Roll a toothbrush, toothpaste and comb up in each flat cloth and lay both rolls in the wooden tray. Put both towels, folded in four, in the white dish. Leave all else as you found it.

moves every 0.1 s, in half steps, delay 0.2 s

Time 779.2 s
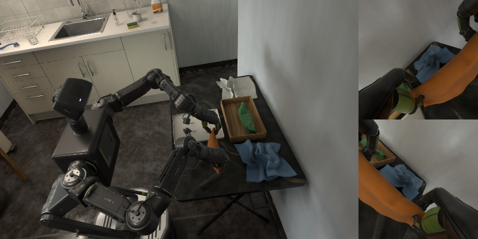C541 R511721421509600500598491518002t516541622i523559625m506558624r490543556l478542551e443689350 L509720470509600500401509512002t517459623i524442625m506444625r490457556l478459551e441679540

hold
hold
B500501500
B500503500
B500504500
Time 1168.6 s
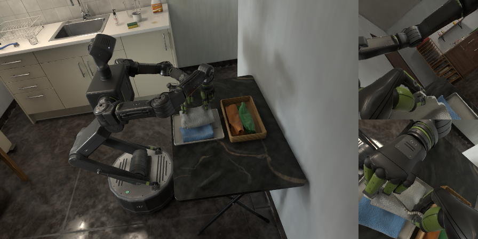C541 R505723522500584446500554584001t515537625i524552626m506554627r490543556l478542551e456675475 L475724521500571429500571571001t514465626i525449626m506447627r490457556l478459551e442722636

R499514524 L498512523497500500500
R499514521499498499500 L498514523
R499514521 L498516523
R498516523499500499500 L496516521499500499500
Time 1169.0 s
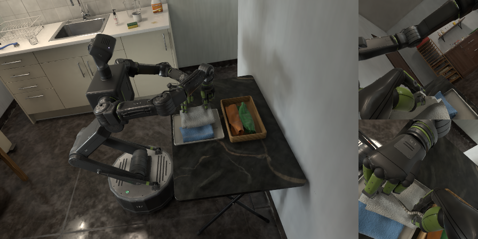C541 R505727528500583444500556583001t515537625i524552626m506554626r490543556l478542551e457677480 L475728526500570429500571570001t514465626i525449626m506447627r490457556l478459551e438726639

R498518523 L496518521497500500500
R498518523 L498520523
R499518521497500500500 L499522521e486510512
R499520518 L499520518e486508512
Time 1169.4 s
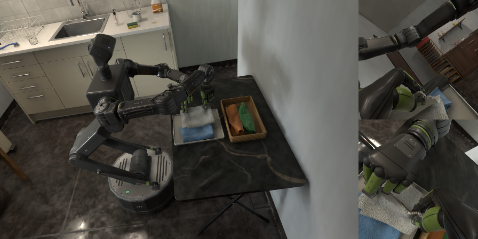C541 R505731533500583444500556583001t515537625i524552626m506554626r490543556l478542551e458679484 L475732531500569428500572569001t514465626i525449626m506447627r490457556l478459551e434729642

R498520517 L498518517499500499500e485512508
R498516514 L496516516e486512506
R499516513 L498518514
R498516511 L498516511
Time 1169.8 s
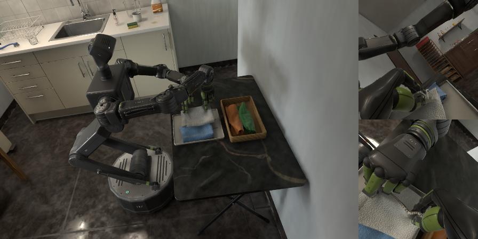C541 R505736537500582443500557582001t515537625i524552626m506554626r490543556l478542551e458682489 L475737536500568427500573568001t514465626i525449626m506447627r490457556l478459551e431731644

R498514511 L499516510
R499514507 L497514509
R500512506 L499512507
R499506504 L497506503
